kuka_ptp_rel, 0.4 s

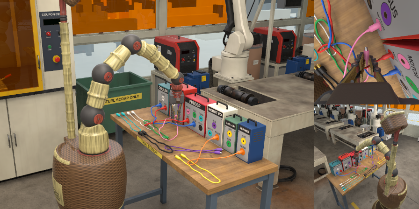R joints -8 18 24 89 6 47 -62, 626 101 68, 2 7 -100, 91 -41 -1, 16. Torso joints 170. Base. Camera -619 -1742 958, 49 81 -34, 86 -51 1

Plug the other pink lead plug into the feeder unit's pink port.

PTP_REL {A1 0.11, A2 -0.63, A3 -0.01, A4 0.47, A5 -0.03, A6 -0.21, A7 2.67}
GRIP(0.0)
